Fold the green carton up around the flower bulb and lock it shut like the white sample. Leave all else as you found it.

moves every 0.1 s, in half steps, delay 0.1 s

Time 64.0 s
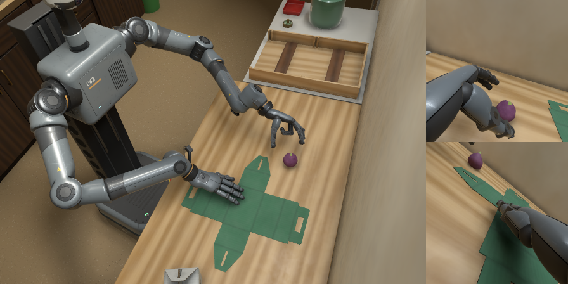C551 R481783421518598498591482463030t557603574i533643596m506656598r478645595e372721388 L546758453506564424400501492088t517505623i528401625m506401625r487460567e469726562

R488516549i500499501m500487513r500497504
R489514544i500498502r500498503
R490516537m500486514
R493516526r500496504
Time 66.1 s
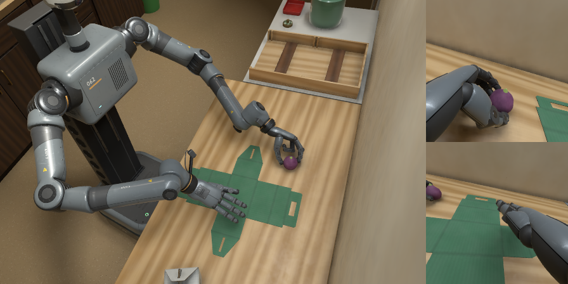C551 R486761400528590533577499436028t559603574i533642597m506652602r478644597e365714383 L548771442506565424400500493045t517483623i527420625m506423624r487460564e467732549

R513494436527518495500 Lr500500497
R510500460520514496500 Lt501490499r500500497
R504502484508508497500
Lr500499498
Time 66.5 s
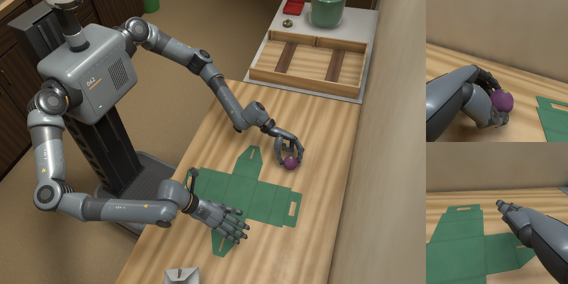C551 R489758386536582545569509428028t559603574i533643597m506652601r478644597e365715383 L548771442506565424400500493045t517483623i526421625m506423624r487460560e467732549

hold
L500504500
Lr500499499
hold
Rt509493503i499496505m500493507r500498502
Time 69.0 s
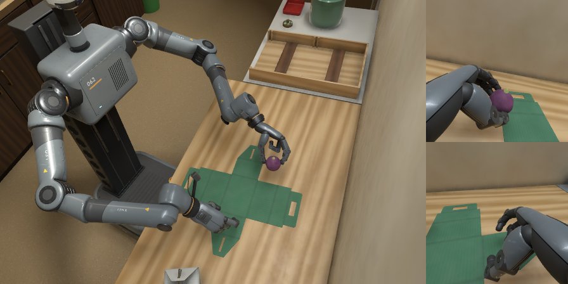C551 R490762385538582543567508427031t517514611i527579611m506544575r487541567e365716384 L528752429489564424401500514045t517483624i526421625m506423624r487458557e472724552

R500512497499500499500t500501498i500498497m500499500r500499500 L415500441500518500500
R500512497t500501498i500499500 L418510441500518500500
R500512497t500498498i500501499m500500501r500500501 L420524442500518500500e492514468
R500512497499502499500t500498500i500499499 L430536452500518500500e492512471
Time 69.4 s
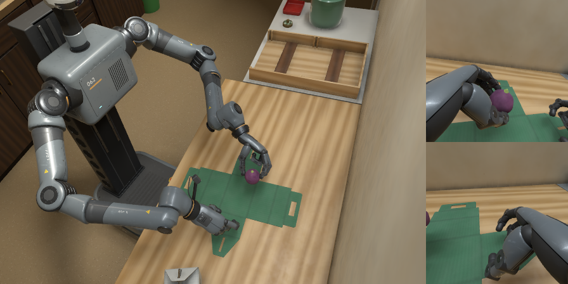C551 R490765384538582543567507426029t517515610i527578610m506543575r487540567e366717384 L509754417479564426404500527045t517483624i526421625m506423624r487458557e471727547

R501510499t500502500i500497498m500500499r500501499 L455540467500518500500
R501506499t500502498i500501500m500501500r500500499 L477534484499514501500
Rm500500501r500499500 L493518496499508501500
Rm500500501r500500501
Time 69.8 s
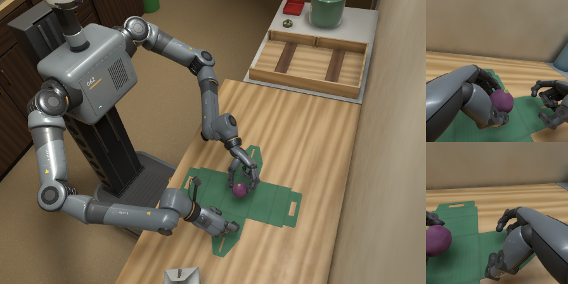C551 R490767383539582542567506426028t517516609i527576609m506544575r487540566e366718385 L500761411471564429407500538045t517483624i526421625m506423624r487458557e470729542

hold
hold
L499514510
L498528520
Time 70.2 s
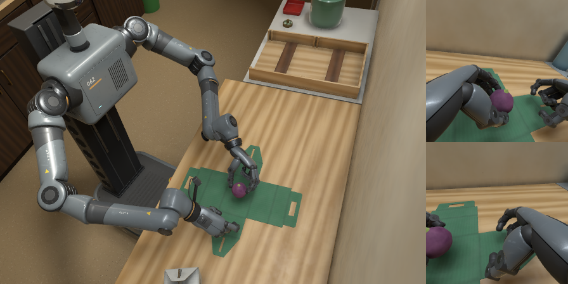C551 R490767383539582542567506426029t517516608i527578609m506544575r487540567e366718385 L500762411470564429408499538045t517483624i526421625m506423624r487458557e470729542

L497536521
L498534517
L499528510
L499518504
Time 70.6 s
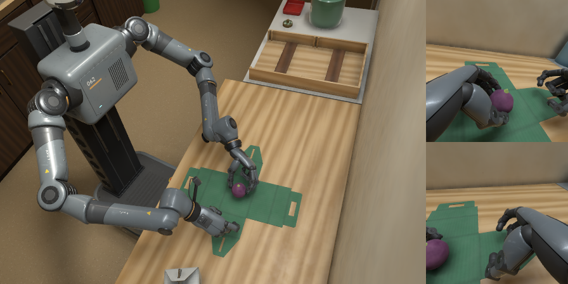C551 R490767383539582542567506426029t517516608i527578609m506544575r487540567e366718385 L500768415470564429408499538045t517483624i526421625m506423624r487458557e467732545

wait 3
L500504500t501493499i500505499m500503500r500499499
L500504503t500497500i500502500m500501500r500499500
Lt500501500i500499500m500499500r500501500
L500504503t500501500i500499500m500499500r500501501
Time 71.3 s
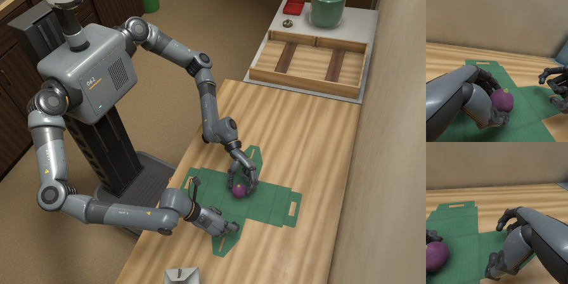C551 R490767383539582542567506426029t517516608i527578609m506544575r487540567e366718385 L500770416470564429408500538046t517484624i527420625m506423625r486457557e466733545

L502502504t500502500i500498500m500498500
L503498506503500500500t500503500i500498500m500497500
L505486513508500497500t500507500i500495500m500494500r500500501
L506470520514500494500t500511500i501490500m500488500r500501505e527462514
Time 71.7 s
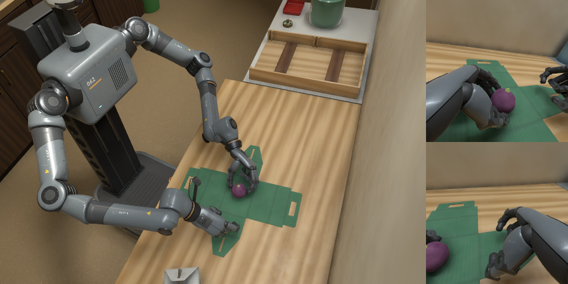C551 R490767383539582542567506426029t517516608i527578609m506544575r487540567e366718385 L500770417470565430408499538051t517486624i527417625m506420624r487458558e467733546

L507454522517500494500t500515500i501486500m500485500r500501505e536448517
L510442525518500495500t500512500i501490500r500501506
L507436522518500495500i500496500m500494500r500500504
L506436517517500494500r500500503
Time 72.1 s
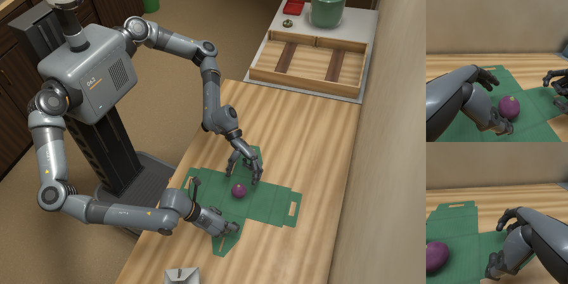C551 R490767383539582542567506426029t517516608i527578609m506544575r487540567e366718385 L502760422474575439407499538082t517502624i528403625m506405625r487460564e473723550

L503460508511500497500r500500502
L500486503
hold
hold
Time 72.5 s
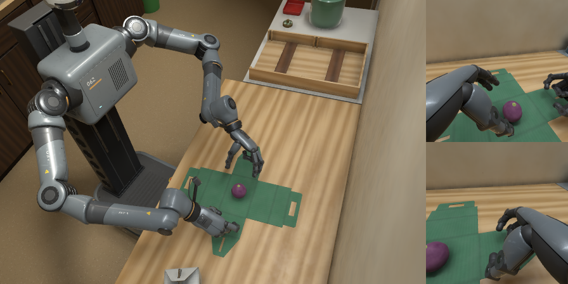C551 R490767383539582542567506426029t517516608i527578609m506544575r487540567e366718385 L503754424476579444407498537083t517503624i528404625m506404625r487460566e477716550

hold
L500500500t500501500i500499500m500506499
Lt500504500i500496500m500527492
Lt500507499i501493499m500546472
Lt500508498i501493499m500542457
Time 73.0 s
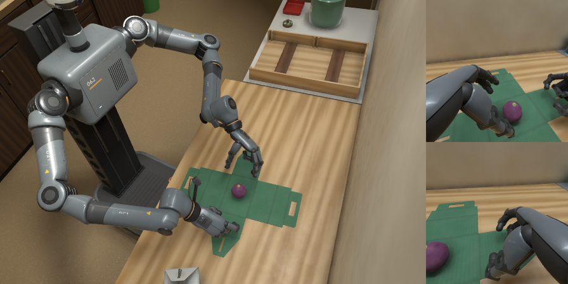C551 R490767383539582542567506426029t517516608i527578609m506544575r487540567e366718385 L503754424476579444407498538078t517506624i528400625m506423620r487460566e477716550

Lm500523465
hold
Lm500502493
Lm500500495
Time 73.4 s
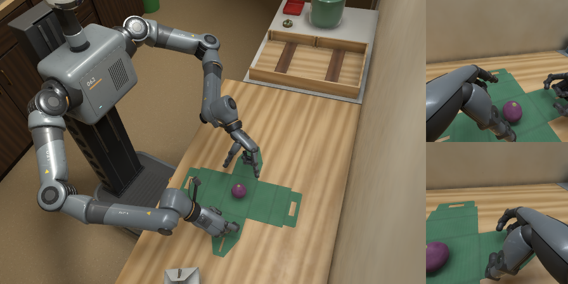C551 R490767383539582542567506426029t517516608i527578609m506544575r487540567e366718385 L503754424476579444407498538071t517513622i529394624m506456579r487460566e477716550

L499498501t500497501i500503501
L492488500504500498500t500492502i499508501
L482480502511498497500t500489502i499511501
L468482503514496497500t500489501i499511500
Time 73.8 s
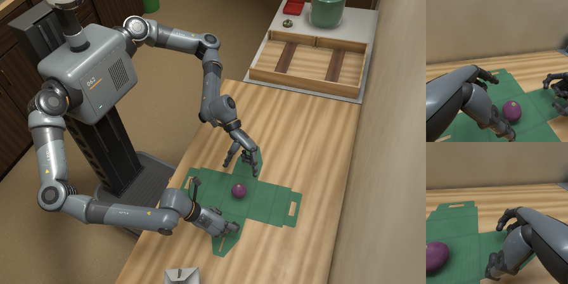C551 R490767383539582542567506426029t517516608i527578609m506544575r487540567e366718385 L502752424477580445407498537063t517508623i528401625m506456575r487460566e477716550

L456490503514494497500t500490497i499512493e505488491
L452496502513496495500t500490493i499512489
L452500505513496495500t500489487i499512486
L452504505513496498500t500489486i499510490
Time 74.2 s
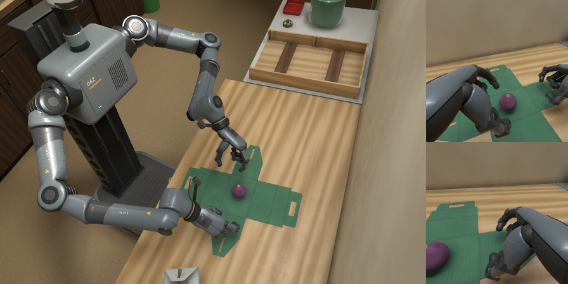C551 R490767383539582542567506426029t517516608i527578609m506544575r487540567e366718385 L493751426481586453406498534039t517493619i527418616m506456575r487460566e478713548

L452508505514496497500t500490491i499510495
L453510503514496497500t500490496i499509499
L453510503514496497500t500490499i499511500
L453512503514496497500t500490500i499505500e500500476
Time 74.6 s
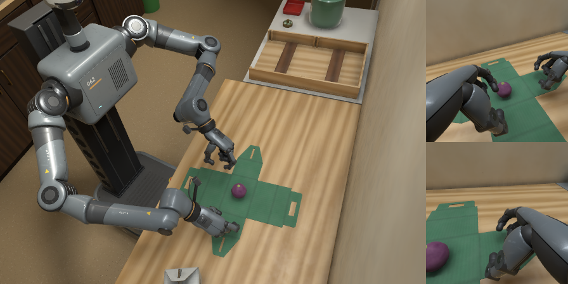C551 R490767383539582542567506426029t517516608i527578609m506544575r487540567e366718385 L483753427485591461405497530019t517479608i526431609m506456575r487460566e478715545

L453512503513496498500t500493500i499505500e500500473
L455514505513496498500t500494500i499504500e497504470
L453514503514496497500t500505499i500503499e496506469
L455516505514496497500t501502499i500505498m500500498r500500498e494508468
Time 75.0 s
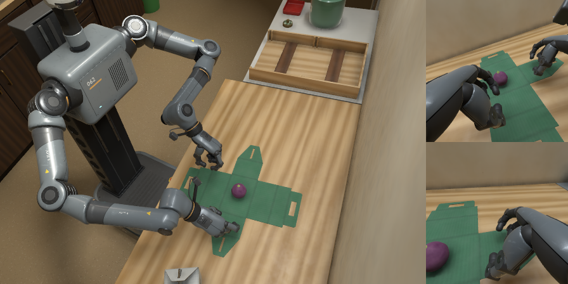C551 R490767383539582542567506426029t517516608i527578609m506544575r487540567e366718385 L473755429489595470404497527006t517470608i525438609m506456575r487460566e477715539

L455518505514496497500t500499500i500501500m500500499r500500501e493508466
L456520503514496497500t500497500i500499501m500500501r500500501e491510465
L456520503513496498500t500496500i500498501m500500501e489510465
L456522503513496498500t500499499i500501499e489510465
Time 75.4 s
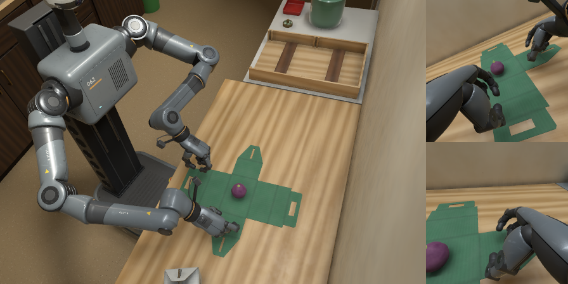C551 R490767383539582542567506426029t517516608i527578609m506544575r487540567e366718385 L465759430492597478403497524007t517471608i525440609m506456574r487460567e476717532

L459526503513496495500t500499500i500499500
L462528503513494495500t500499500i500499500
L463530502514494497500
L466534501514496497500
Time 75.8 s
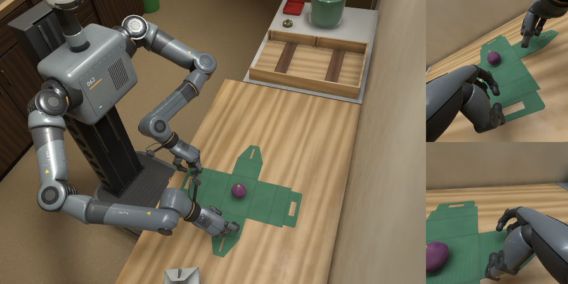C551 R490767383539582542567506426029t517516608i527578609m506544575r487540567e366718385 L455765431496599488402498520005t518469607i525439609m506456575r487460567e473720525

L472536501513496498500
L482532502513496498500
L492524500513496498500
L496514499507498498500
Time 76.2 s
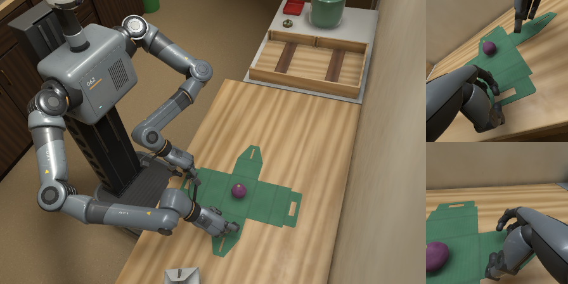C551 R490767383539582542567506426029t517516608i527578609m506544575r487540567e366718385 L450772432499600498401499516005t518469607i525439609m506456575r487460567e469723518

hold
hold
hold
R498502493t499494506i500505507 L507496504503500500500
R497506486500502500500t500490512i501511514 L512494508503498500500
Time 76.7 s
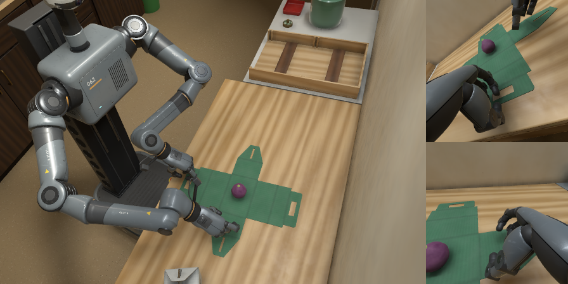C551 R490767383539582542567506426029t517516608i527578609m506544575r487540567e366718385 L450773432499600500401499516005t518469607i525439609m506456575r487460567e467724516

R497510489t500491511 L509502505
R500512497 L503512503e501498501
R500514503i500500501 L500516500
R499518501t500499501 L500518500
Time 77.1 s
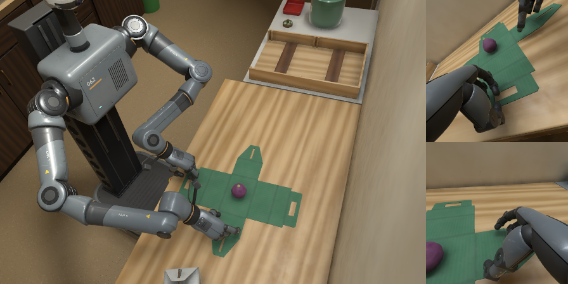C551 R489769381540582541566506425045t517505620i527589623m506544575r487540567e366719385 L451774433499600501401499515005t518469607i525439609m506456575r487460567e468723517

R500520500 L500516500
R500520500 L500512500
R500518500
R499522501 L499508501
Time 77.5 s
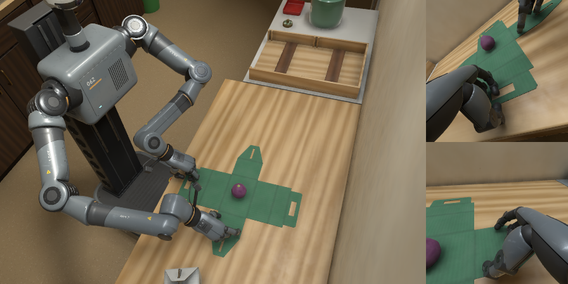C551 R489772381540582541566506425046t518504621i527589623m506544575r487540567e366720386 L451777433500600501401500515005t518469607i525439608m506456575r487460567e468724517

R501522501 Li500500501
Rt498500500
R500522503t497500500 Lt500498499i500502499m500500499r500500499
Lt500495498i499505498m500500497r500500497
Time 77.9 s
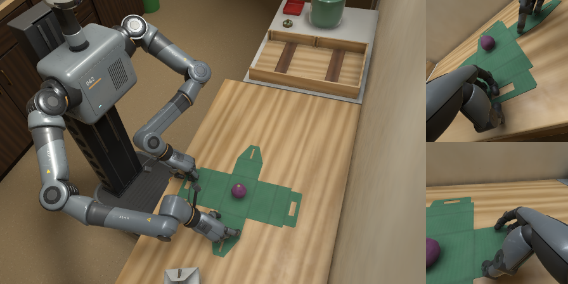C551 R489772381540581542566506425046t519504621i527588623m506544575r487540567e366720386 L451777433500600500401500515004t518468607i525439609m506456575r487460567e468724517

Lt501493498i500506497
Rt496500500 L503506500t501490496i499509496m500500497r500500497
L504506501t502487494i499511494m500500497r500500497
Rt495500501 L506506503m500500497r500500497
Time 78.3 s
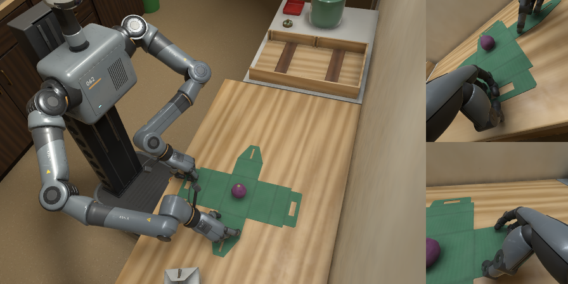C551 R489772381540581542566506425046t519504621i527589623m506544575r487540567e366720386 L451777433500600500401500515000t518465606i525441607m506456571r487460563e468724517

Lt502487494i499512494m500500497r500500497
Ri500499500 L507506504m500500497r500500497
Rt494500500 Lm500500497
Li499512493m500500497r500499498
